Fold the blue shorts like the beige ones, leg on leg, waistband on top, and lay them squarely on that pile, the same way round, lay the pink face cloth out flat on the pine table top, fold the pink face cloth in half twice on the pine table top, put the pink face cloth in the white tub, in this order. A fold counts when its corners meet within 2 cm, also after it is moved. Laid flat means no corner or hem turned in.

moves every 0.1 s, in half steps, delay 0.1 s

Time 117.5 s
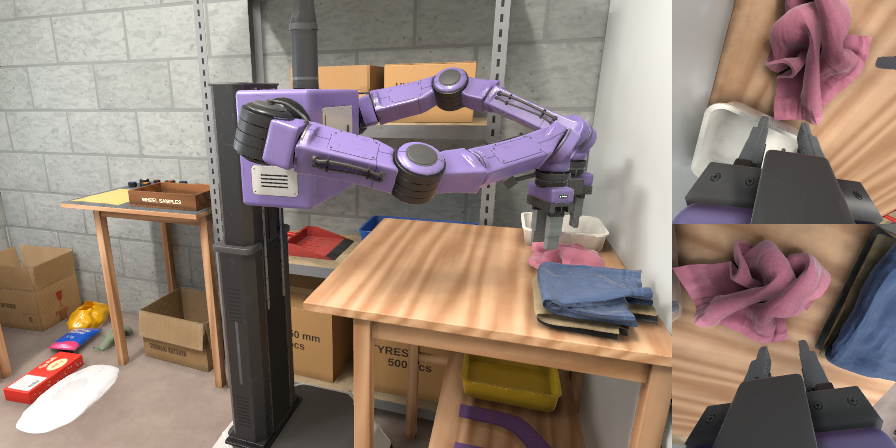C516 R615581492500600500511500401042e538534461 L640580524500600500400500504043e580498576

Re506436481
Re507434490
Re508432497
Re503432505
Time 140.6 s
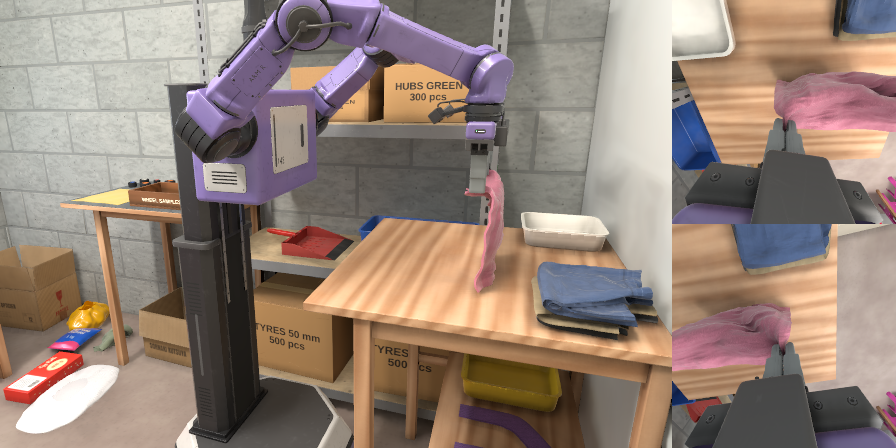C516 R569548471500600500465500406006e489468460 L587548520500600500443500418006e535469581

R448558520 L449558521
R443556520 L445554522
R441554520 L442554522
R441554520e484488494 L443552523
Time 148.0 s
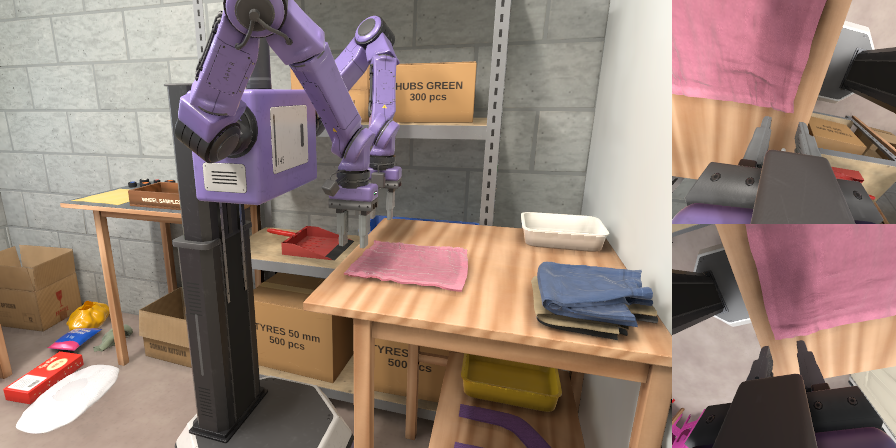C516 R511579490500600500593500463036e473464444 L531579544500600500406500533036e531462601

L500500500500502500500
hold
hold
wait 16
R498508504499500498500 L496508498
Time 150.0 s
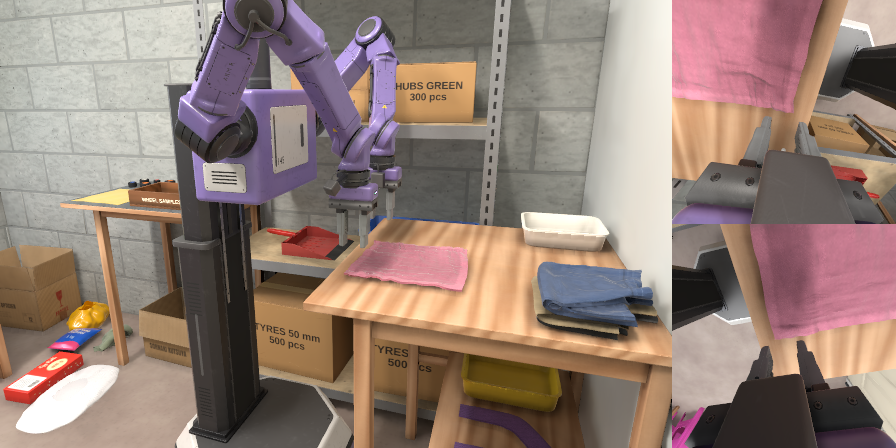C516 R511579490500600500594500465036e473465444 L531579544500600500406500535036e531463601

R496520505 L492518496499500498500
R494536509497500495500 L487536495499500496500
R491550511497500492500e541504537 L483548493498500494500
R492558513496500491500e549504549 L481558491497500492500
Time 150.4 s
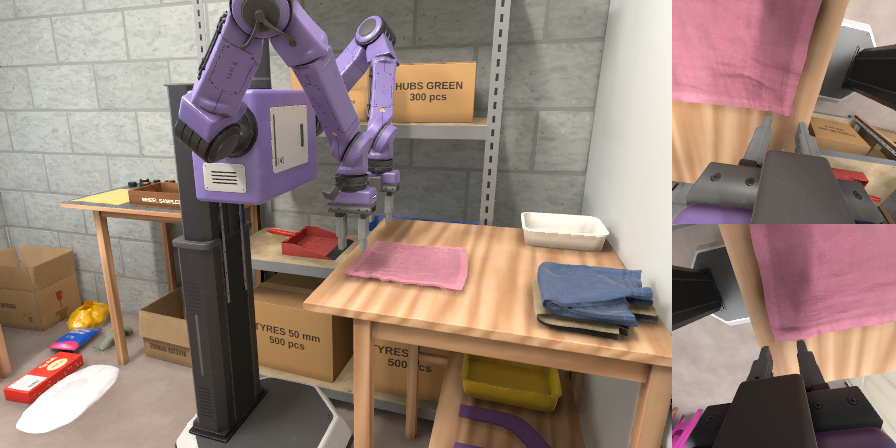C516 R510583491502600499594498465036e476464447 L529583543502600500406502535036e531463596

R492560513499500491500e551506555 L483560490496500491500
R494556509498500494500e548508554 L488556494e490508419
R496550505499500496500e542510546 L492550496e493512431
R497542502e536514533 L496542501e497514448
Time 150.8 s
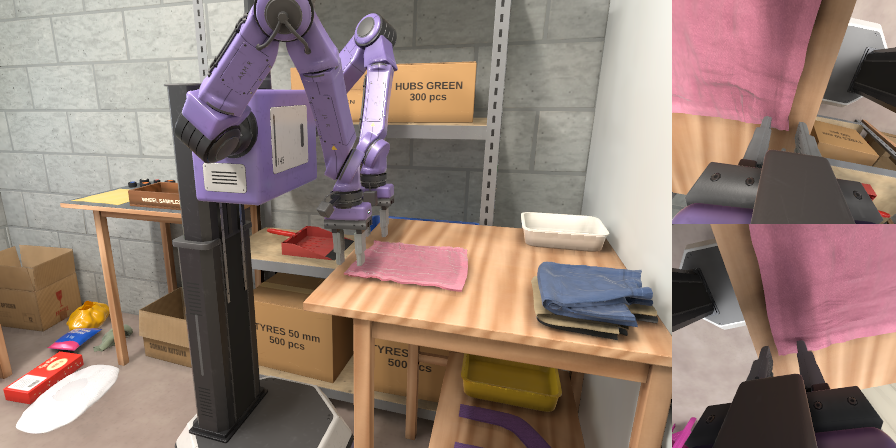C516 R509591492506600498593494465036e482465454 L527591542506600498406506535036e530463585

R498534501 L498534501499500498500e497512458
R500524500 L500524500
R500516500 L500516500
hold
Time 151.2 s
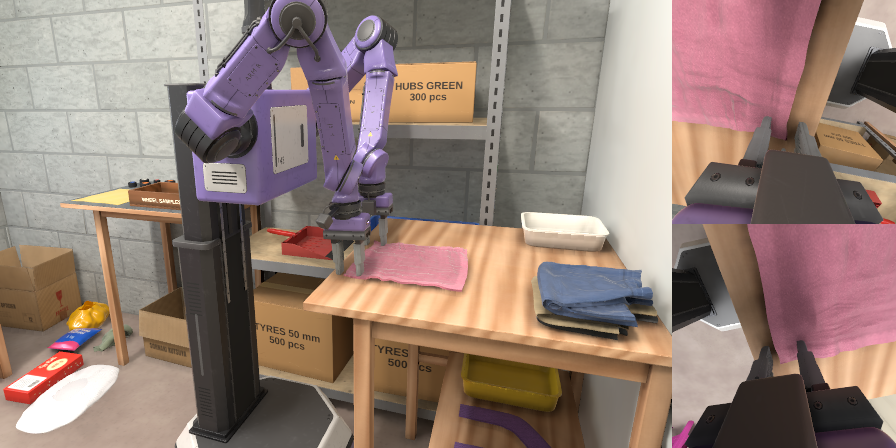C516 R509597492506600498593493465036e487467458 L527596542506600498406507535036e530465578

L500504500
hold
hold
R504502499 L503502498
R508502497500500500492 L508502497500500500492
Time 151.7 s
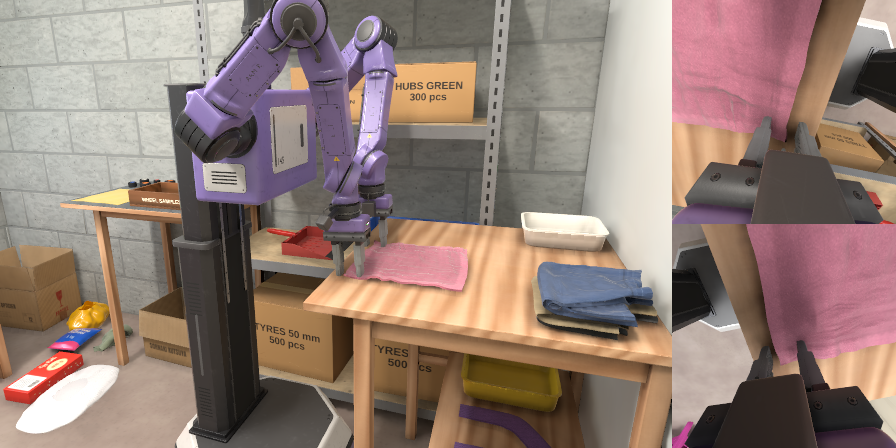C516 R509597492507600497593493465036e488468459 L527597542507600498406507535036e529465577

R509502496 L509502496
R509502496500500500492 L510502498500500500493
R511502495 L512502496
R511502495500500500494 L512502496500500500494
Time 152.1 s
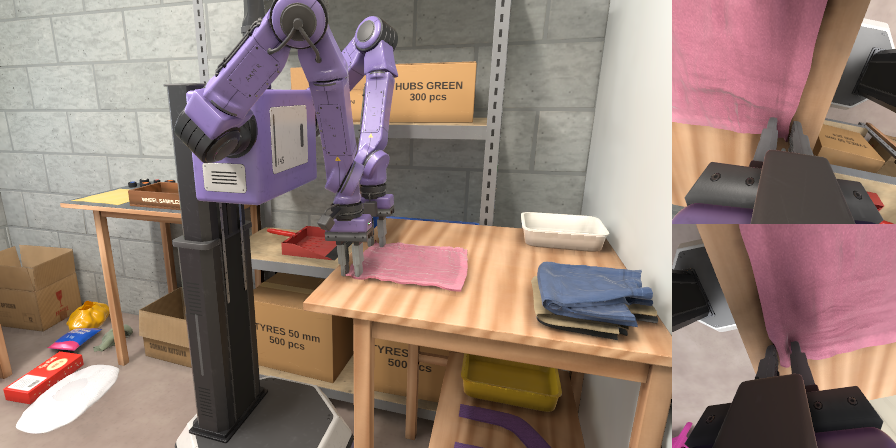C516 R510597492507600497593493465021e488468459 L528597541507600498406507534021e530466577

R514502495 L514502495
R515502494 L514502495
L512502496
L508502497
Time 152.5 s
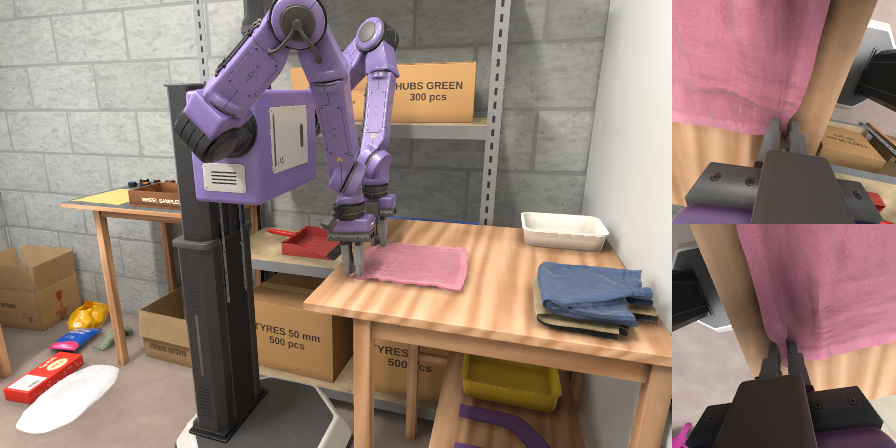C516 R512597491507600497593492465015e488468458 L530597541507600497406508534015e531466578

hold
R503502498500500500493 L502502499501500502493
R502502499500500500493 L502502499501500502493
R502502499500500500495
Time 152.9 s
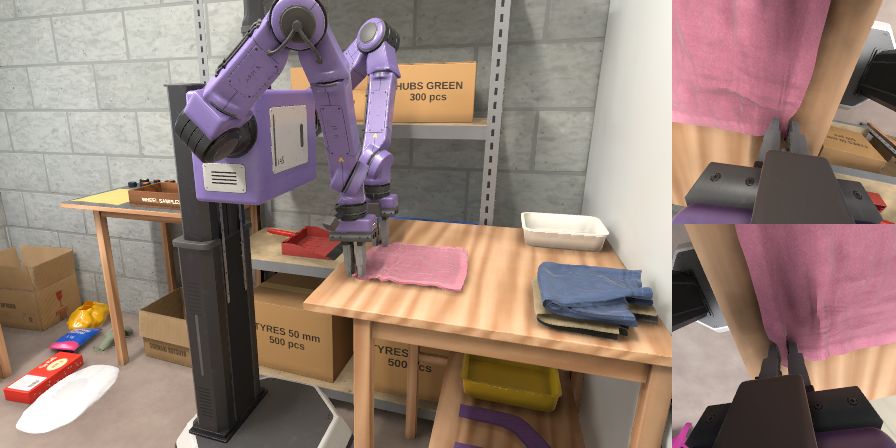C516 R513597491507600498593492465006e488469457 L531597541507600497406508534007e531467579

hold
hold
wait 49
R503498498 L503498498
R505492497 L506492498
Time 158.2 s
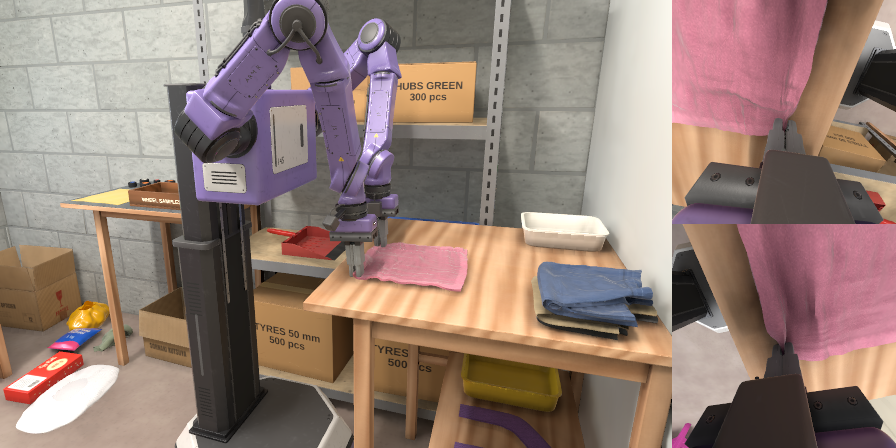C516 R513597491507600498593492465004e488469457 L531597541507600498406507534007e532467579

R511482495 L511482495
R517470493 L515470494500500500495
R523460491500500503500 L521460492
R527452490501500504500 L527452490500500503500
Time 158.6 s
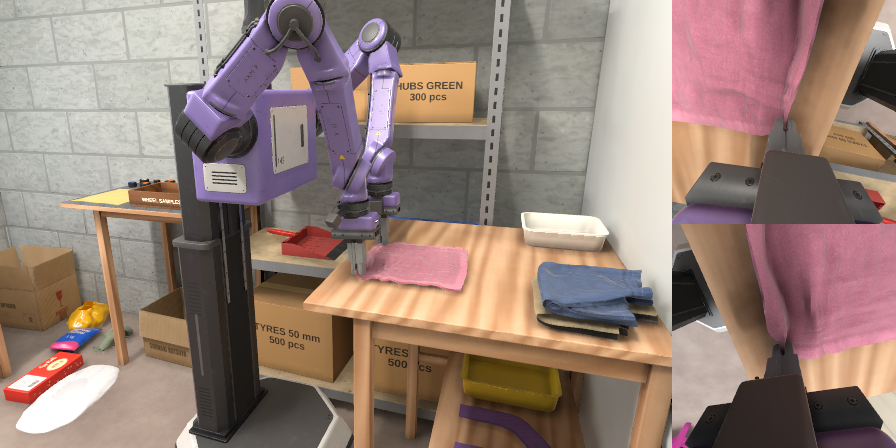C516 R514595490507600498593492465004e486468456 L532595540506600498406507535004e532466582

R534448486502500506500 L534450489501500504500
R538448485503500508500 L540448487502500506500
R545448483504500509500 L544448486504500509500
R546450482505498511500 L546450485505500511500
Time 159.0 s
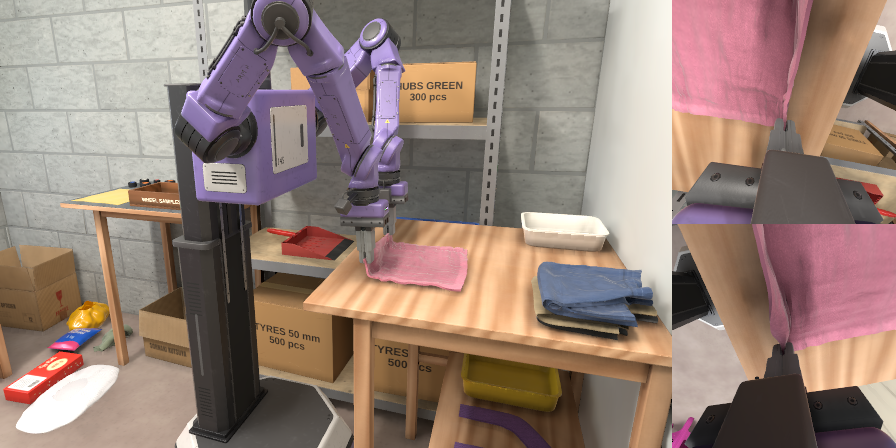C516 R519587488505600498593495465004e481467449 L537587538505600498406505535004e534466591

R548454481505500514500 L546454485506500515500
R548460481506500515500e501528467 L547460484506500515500
R551468479508500519500 L549468483507500520500
R554474479509500520500 L553474482508500521500
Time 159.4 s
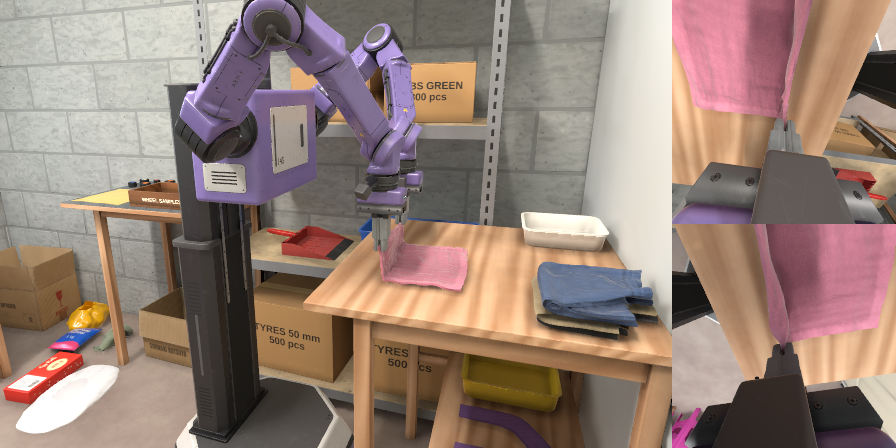C516 R526580486498600501594502465004e479470443 L544580536498600501406498535004e537468598

R554482476509500523500 L553482482509500523500e535546497
R555490478509500523500 L553488482509500523500
R554498479509500523500 L552498483509500523500
R552504480509500523500 L552504483509500523500
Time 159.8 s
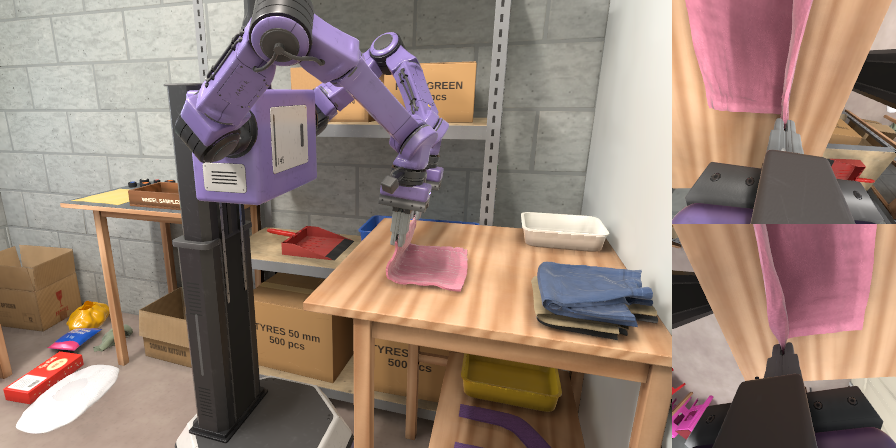C516 R535576482487599505593514465004e483476441 L552576533487599505407486534003e542474598

R551510479509500523500 L549512483509500523500
R551516479509500523500 L549516483508500521500
R551524479509500523500 L549524483508500521500
R551530481509500523500 L549530483508500521500
